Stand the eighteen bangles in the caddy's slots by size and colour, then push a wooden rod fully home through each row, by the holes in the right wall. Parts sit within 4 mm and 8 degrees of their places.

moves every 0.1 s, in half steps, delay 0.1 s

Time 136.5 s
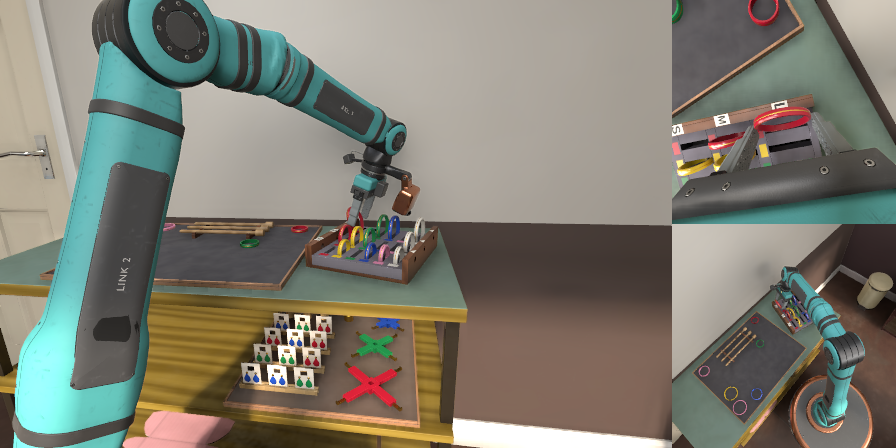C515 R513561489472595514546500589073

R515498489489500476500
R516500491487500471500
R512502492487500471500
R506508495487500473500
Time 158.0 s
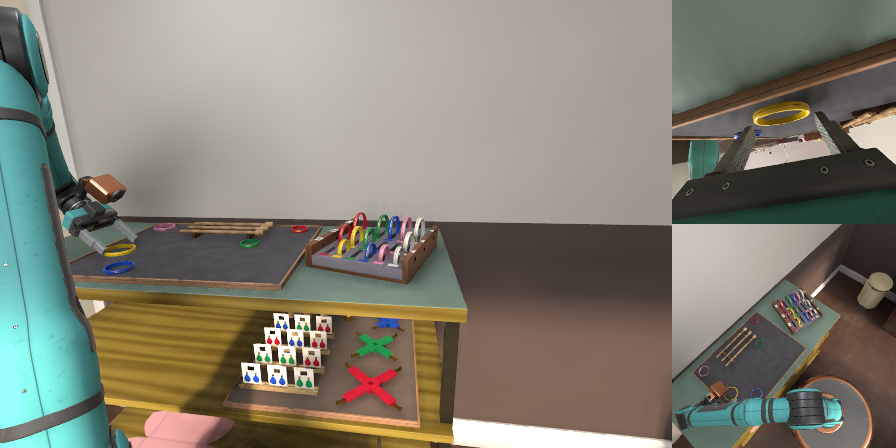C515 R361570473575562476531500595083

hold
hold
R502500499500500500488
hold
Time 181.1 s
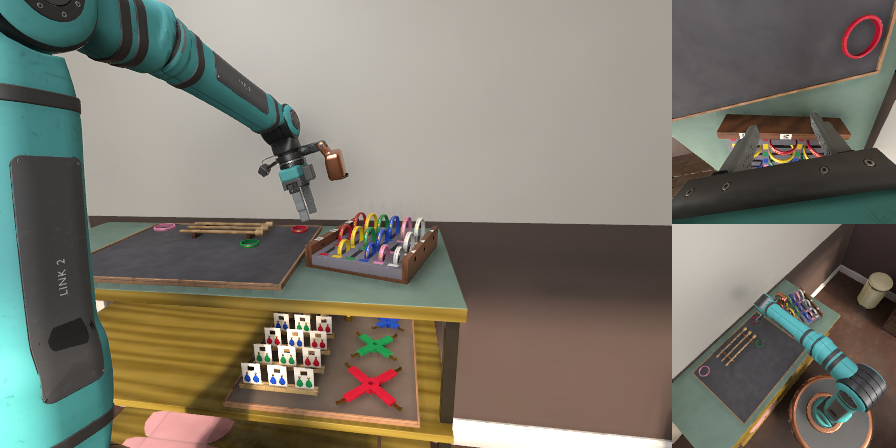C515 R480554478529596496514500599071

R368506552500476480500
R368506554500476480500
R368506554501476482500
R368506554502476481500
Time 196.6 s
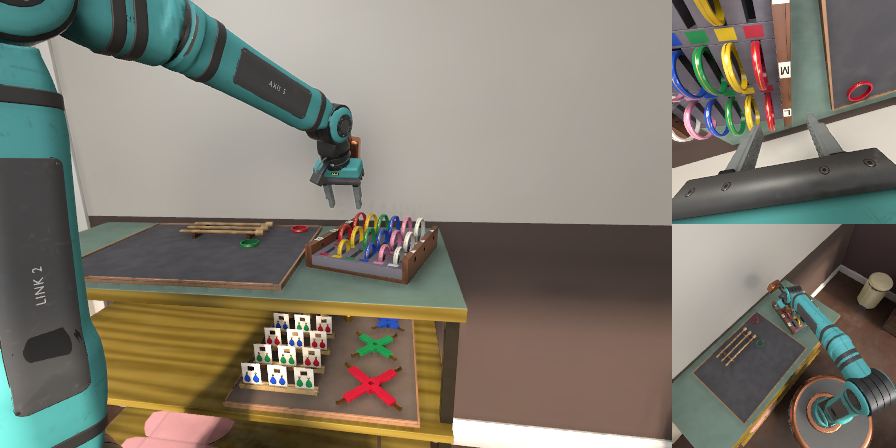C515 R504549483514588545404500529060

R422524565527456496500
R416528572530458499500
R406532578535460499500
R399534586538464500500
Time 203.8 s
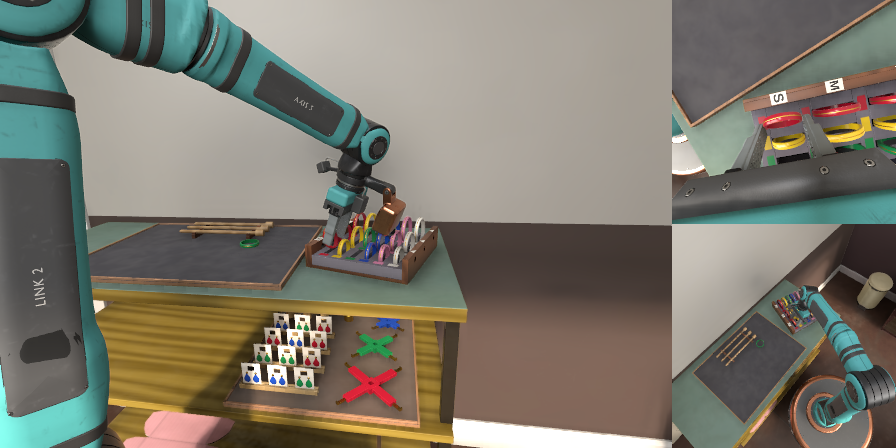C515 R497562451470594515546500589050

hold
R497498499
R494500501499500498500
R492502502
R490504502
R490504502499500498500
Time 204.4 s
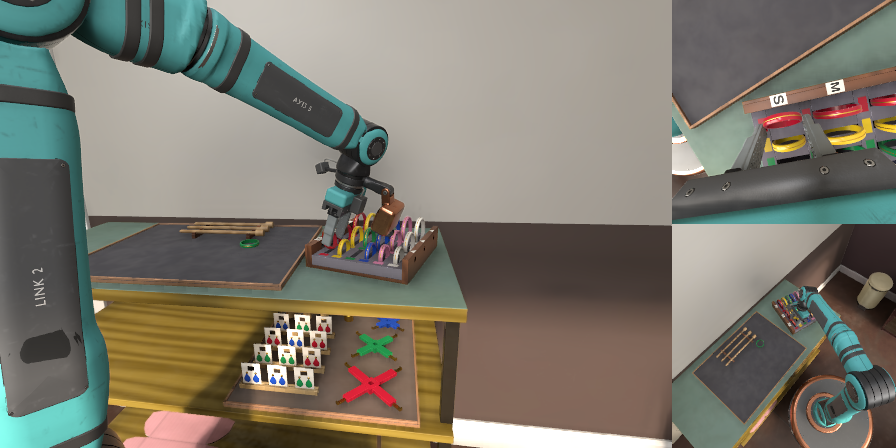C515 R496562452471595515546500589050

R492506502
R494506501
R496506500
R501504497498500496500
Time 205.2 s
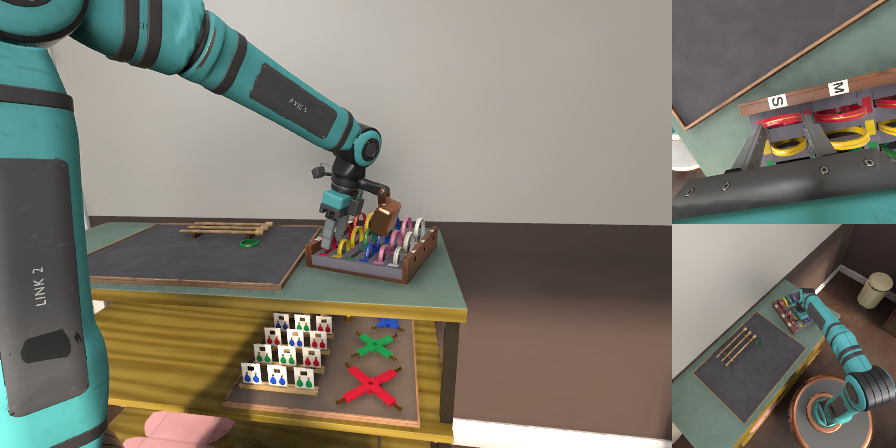C515 R496564452477597512546500589050

R506504495487500473500
R503508497489500476500
R501512497490500478500
R499512498491500480500
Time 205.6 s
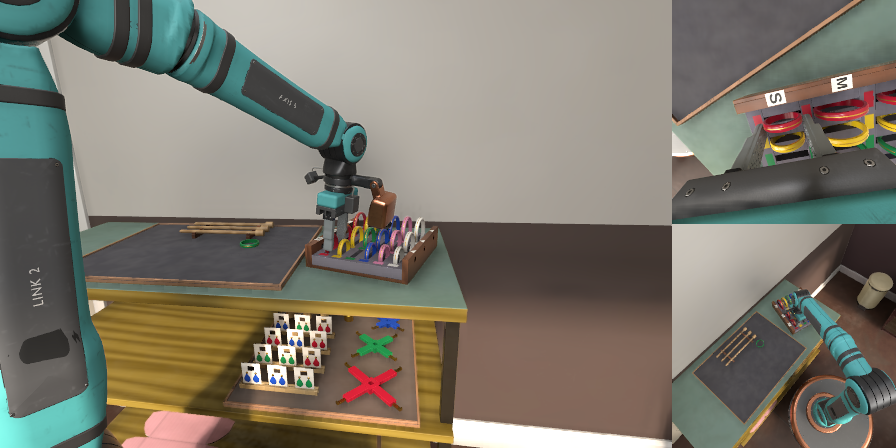C515 R498566451491600505546500589050

R499510498492500484500
hold
hold
hold
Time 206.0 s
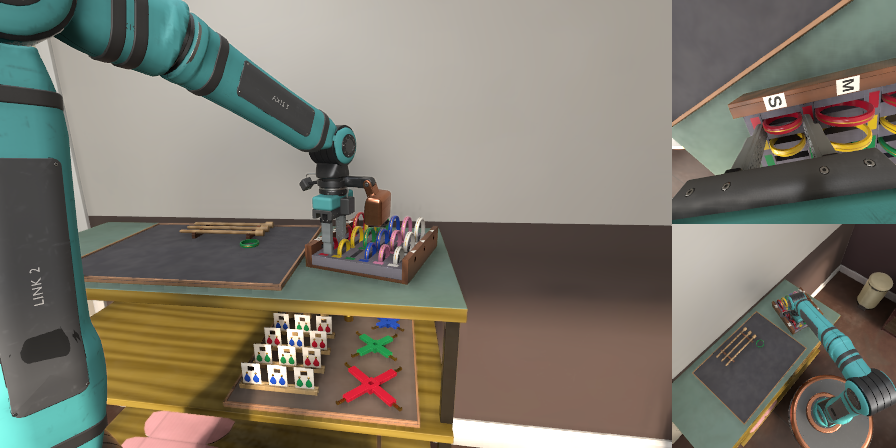C515 R498567451500600500546500589050

hold
R499498498500500500507
hold
hold
hold
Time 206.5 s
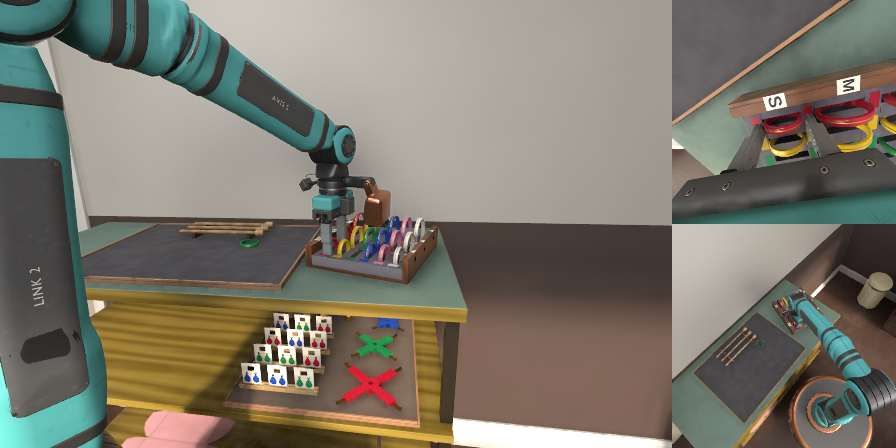C515 R498567451500600500546500589057

R497494499
R496482500498498496500
R488468503496494491500
R474456510492488484500
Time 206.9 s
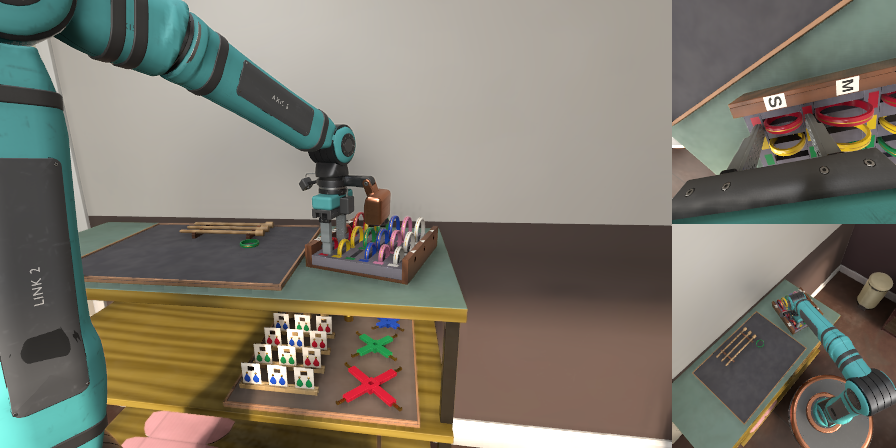C515 R498567451500600500545500589057

R458452519489480476500
R439458530488476470500
R425466539488472464503
R414480544489470461500
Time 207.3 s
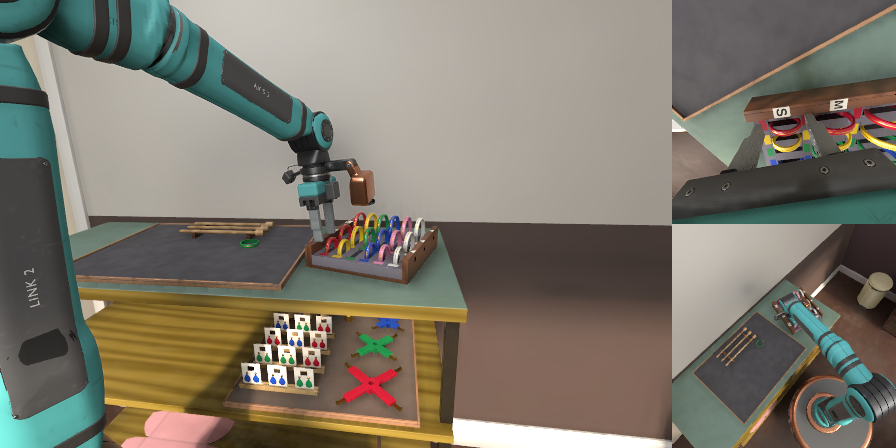C515 R491560455513599495536500593057

R411488545491468460500
R409496546491468462500
R408500544493470461500
R408504544495470460500
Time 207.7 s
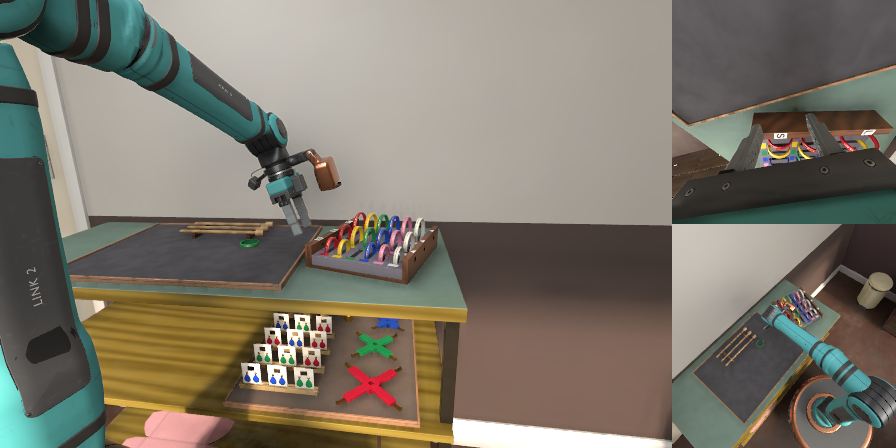C515 R478558462536593493520500598060

R408506544497470460500
R409508546499470459500
R409508546499470461500
R409510546501470460500
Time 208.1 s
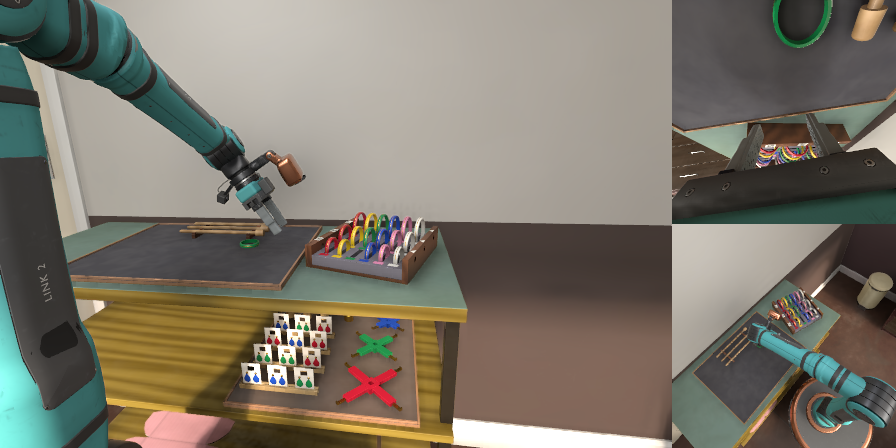C515 R463559470556583498503500600060

R410510544502470462500
R417512540506472464500
R428510535505474469500
R445512528505480478500
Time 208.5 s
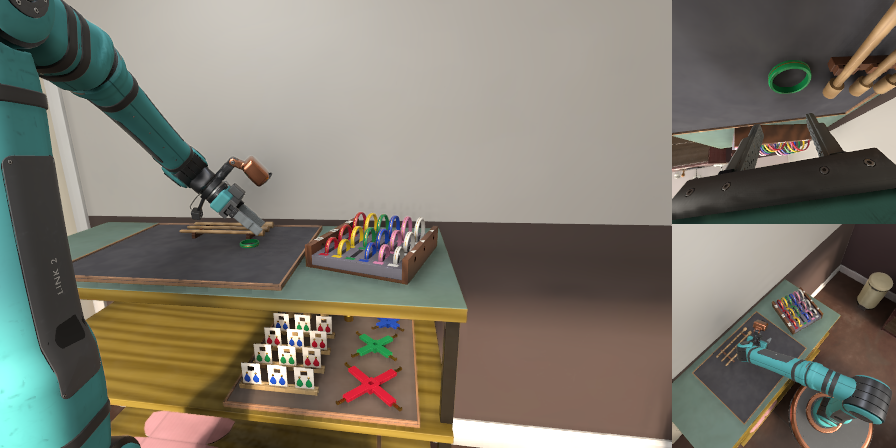C515 R450561477572569509488500599060

R458512519504486485500
R476510511
hold
hold
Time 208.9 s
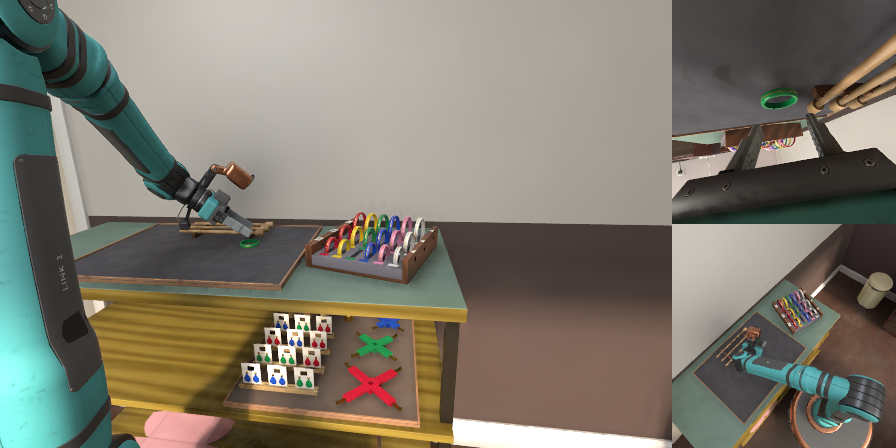C515 R443563481577562516480500598060

R499498498500500500500
hold
hold
R502508499
R502526499
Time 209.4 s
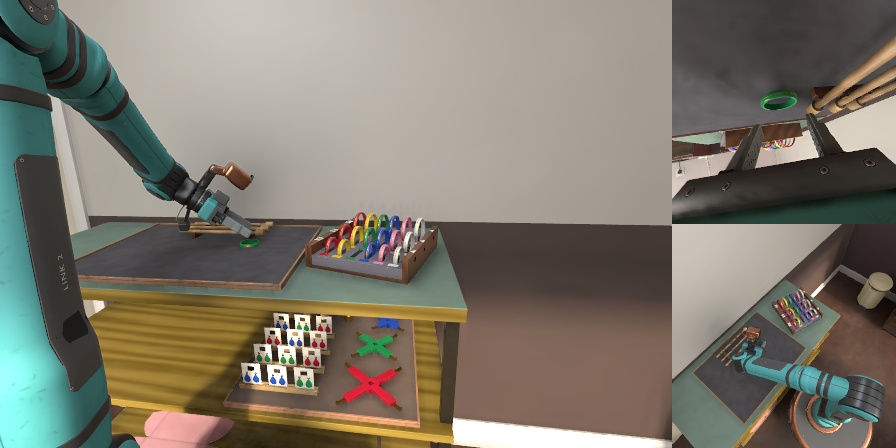C515 R443564481577562516480500598060

R502538499499500498500
R502538499
R501528497
R501516497
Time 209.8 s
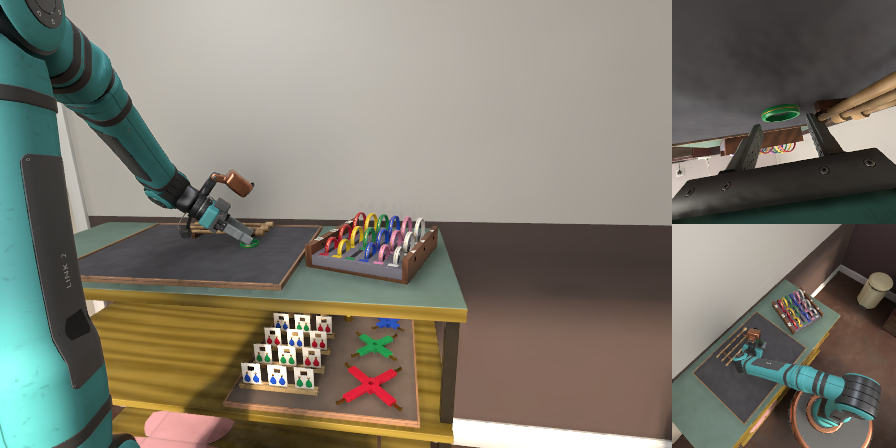C515 R443569481577561516480500598060

R499508498
hold
hold
R499498498500500500488
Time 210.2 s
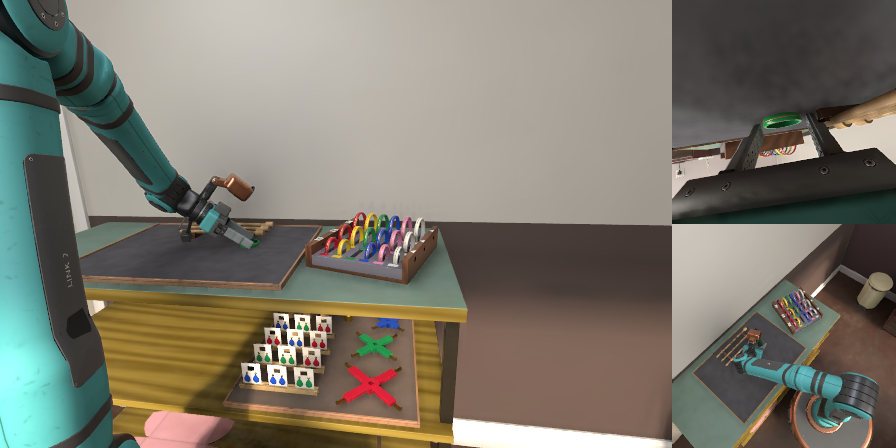C515 R443571481578561516480500598060

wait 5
R502498499
hold
hold
R501498497
hold
hold
R505482496500502504500
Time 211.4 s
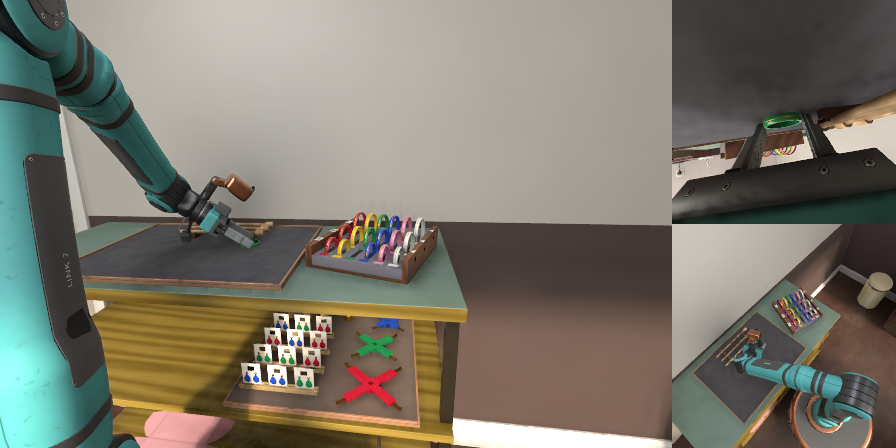C515 R443571481578561516480500598050

R510466493499504507500
R525448486497510517500
R540444477496514526500
R558444469496518535500
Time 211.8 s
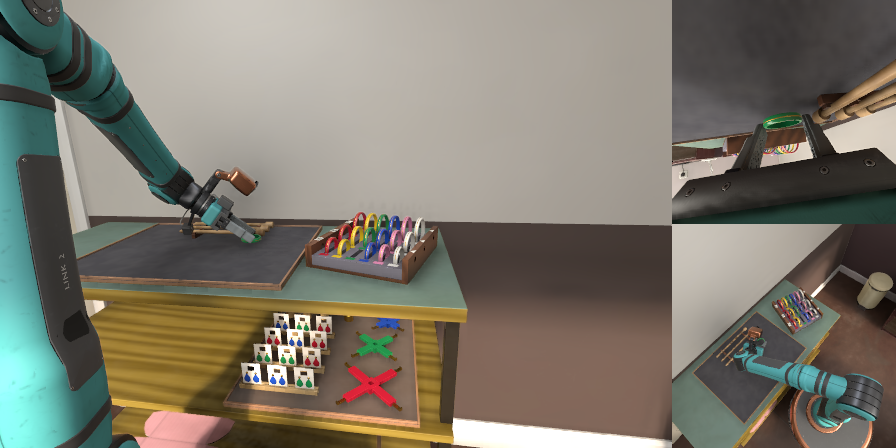C515 R445566480575565513483500598050

R576450459496522539500
R585456454496524544500
R590466452496524544500
R592472451499524545500
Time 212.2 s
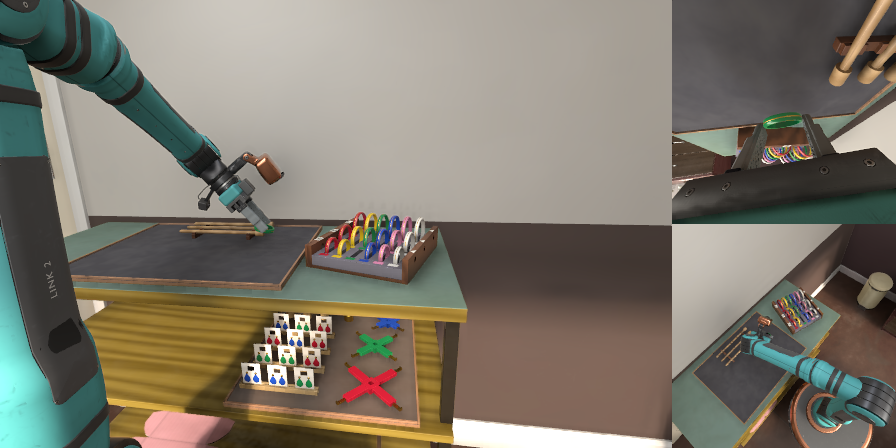C515 R457559473560580503494500600050

R594478450500524544500
R596478449503526545500
R595480448503526545500
R595482448505526544500
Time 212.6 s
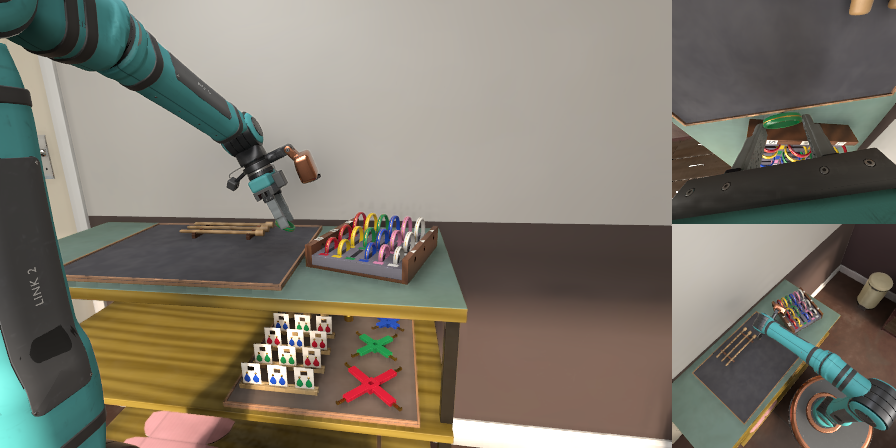C515 R471556466538593497508500600050

R593484448507524543500
R594484450508524542500
R593484448508524542500
R593486448510524541500
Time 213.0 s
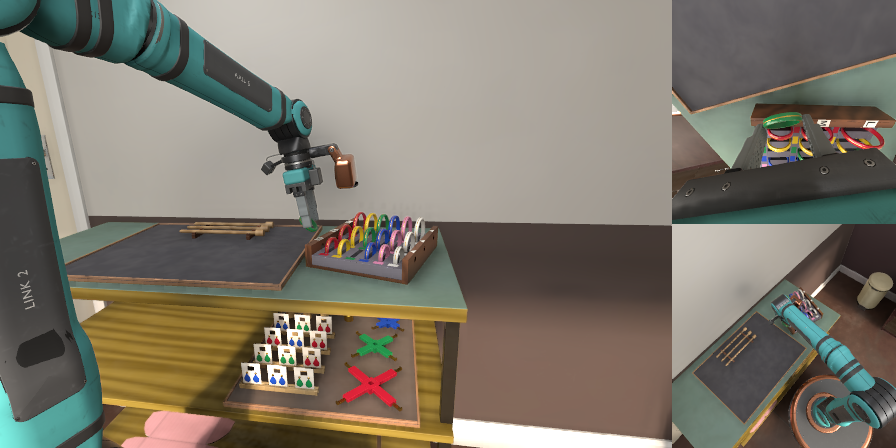C515 R486553458514599497521500598050

R593490448510524541500
R593500448513526542500
R589512450515526542500
R577526456515524537500
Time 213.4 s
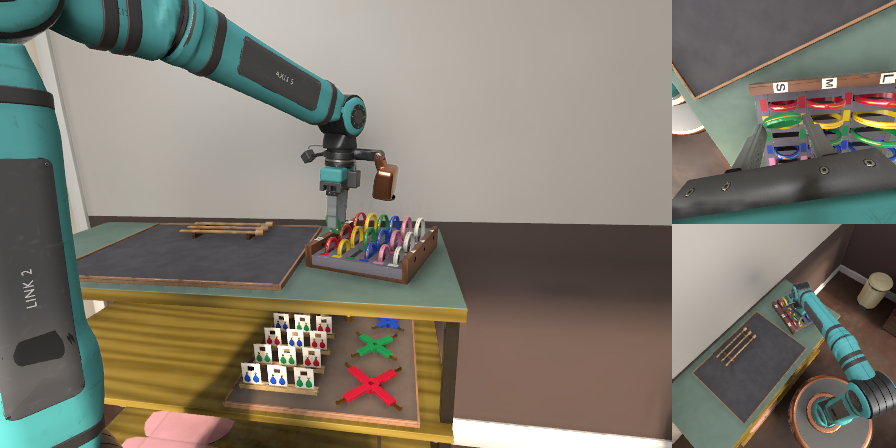C515 R501553450490599504535500594050

R561538465514520531500
R540544477511514524500
R522542486508510516500
R509528491
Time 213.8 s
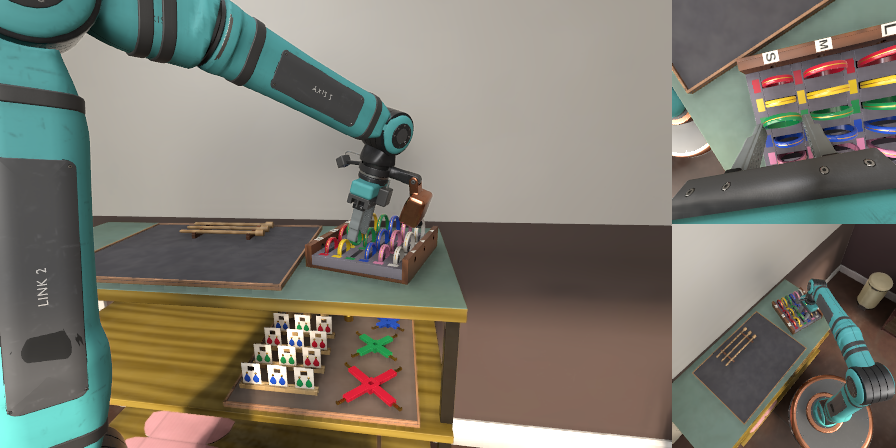C515 R511559444474596513544500590050

R500514496
hold
hold
R499498498
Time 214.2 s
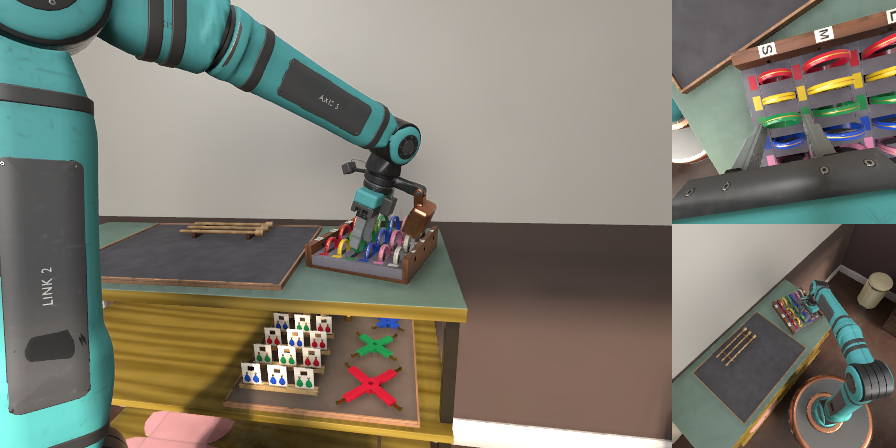C515 R512562444472595515546500589050

hold
R497498499
R496500500499500498500
R492502502
R490504502
R490504502
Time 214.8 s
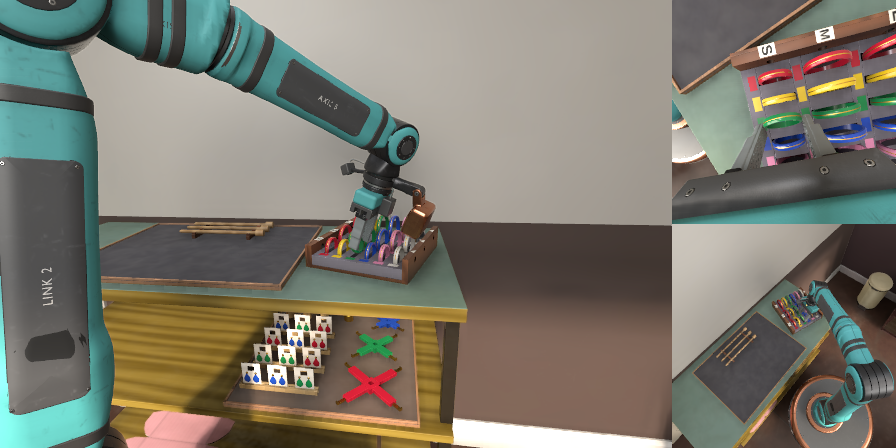C515 R511562444472595514546500589050

R490504502
R492504502
R496506500
R501506497498500496500
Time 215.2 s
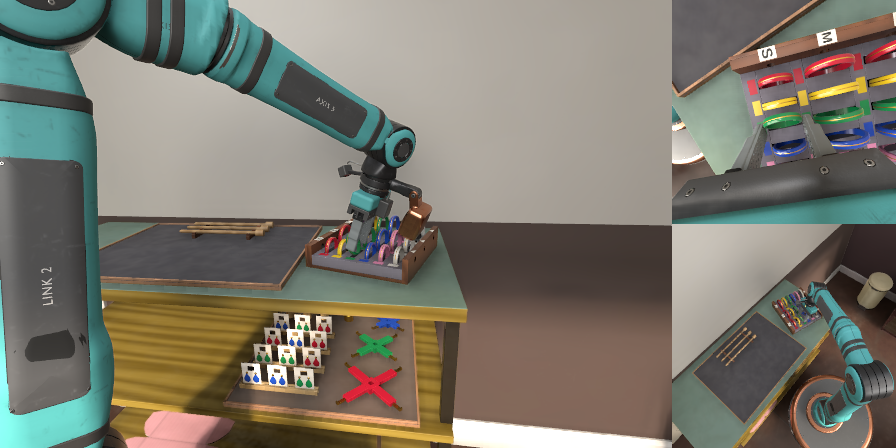C515 R510563445472595514546500589050

R508504494495500489500
R512500492491500480500
R513500490487500473500
R511502491487500471500
